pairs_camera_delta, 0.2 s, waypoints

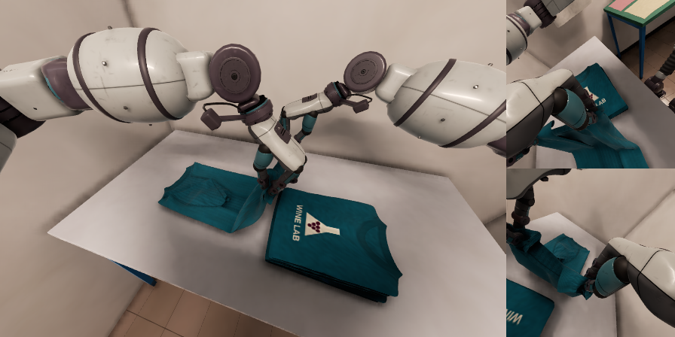R 118 -89 554, -14 70 71, -95 -30 11, 0, tips 21 45 153, 31 62 155, 7 61 153. L 46 43 413, -14 70 71, -94 -31 12, 0, tips 21 -43 153, 31 -62 155, 4 -62 154. Base. Head 9 43. Camera 561, 0 -73 -68

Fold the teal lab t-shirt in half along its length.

R: position x=-32 y=-10 z=+4 rotation rx=-0.8 ry=+1.7 rz=-1.8 thumb thumb_x=+5 thumb_y=+35 thumb_z=-15 index index_x=-3 index_y=-25 index_z=-12 middle middle_x=+0 middle_y=-8 middle_z=-5 | L: position x=-31 y=-10 z=+4 rotation rx=-0.8 ry=+1.3 rz=-1.4 thumb thumb_x=+4 thumb_y=-37 thumb_z=-16 index index_x=-3 index_y=+24 index_z=-12 middle middle_x=+2 middle_y=+10 middle_z=-5 | base forward=+0 left=+0 turn_left=+0.0 | head pan=-0.1 tilt=+0.1
